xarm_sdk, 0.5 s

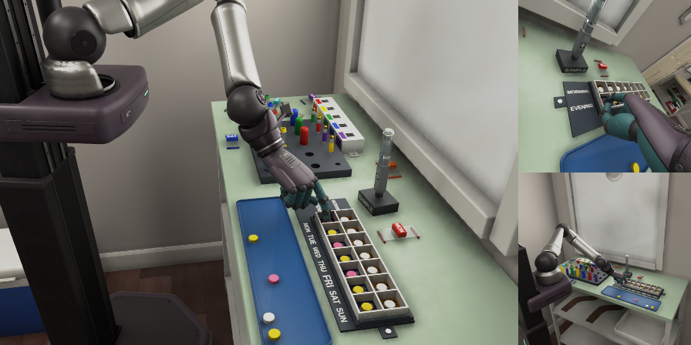R 508 -102 25, 0 0 -100, 85 -53 0, 0, tips 32 78 95, 29 110 121, 5 40 64, -10 38 59, -22 37 54. Base. Camera 494 -868 571, -7 86 -51, 100 8 -1
arm.set_servo_cartesian([507.8, -101.9, 25.5, -180.0, -0.1, 58.1])
arm.set_gripper_position(0)
arm.move_thumb(32.5, 77.9, 94.7)
arm.move_index(28.7, 109.8, 121.2)
arm.move_middle(5.5, 40.3, 64.1)
arm.move_ring(-9.6, 37.6, 58.7)
arm.move_little(-21.8, 37.3, 54.2)
base.move(0.0, 0.0, 0.0)

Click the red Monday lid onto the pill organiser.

arm.set_servo_cartesian([507.8, -102.7, 32.2, -179.8, -0.1, 58.1])
arm.move_thumb(32.4, 78.0, 94.8)
arm.move_index(28.3, 109.2, 121.4)
arm.move_middle(5.5, 39.9, 64.5)
arm.move_ring(-9.6, 37.7, 59.1)
arm.move_little(-21.6, 37.3, 54.2)
